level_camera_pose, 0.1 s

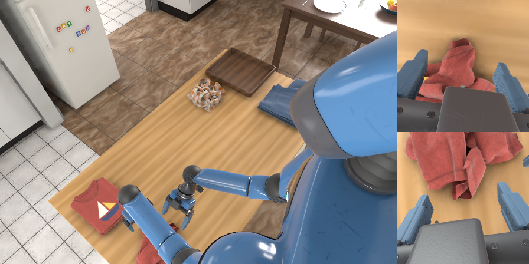R -125 1141 414, -36 82 -45, -77 0 63, 93. L -258 1131 410, 0 100 0, 70 0 71, 94. Base. Camera 1213, -2 80 60, 100 2 0
R469785354464582455423500563093 L436783353500600500570500571094 B500500500

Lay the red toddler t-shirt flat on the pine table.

R469788353 L436787352
